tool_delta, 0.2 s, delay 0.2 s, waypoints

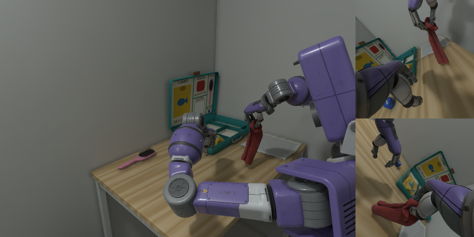R 332 364 937, 24 92 32, -73 -5 69, 4, tips 17 40 122, 21 59 125, 4 59 124, -13 56 122. L 128 459 896, 8 98 15, -46 17 -87, 39, tips 15 -20 124, 21 -74 125, 4 -74 125, -13 -75 122. Base. Camera 581, -1 33 94, 100 2 0

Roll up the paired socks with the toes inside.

R501501500500501501496t500508497i500494498m500498499r500500500 L500500500500500500501t500500500i500501500m500500500r500500500 B500500500
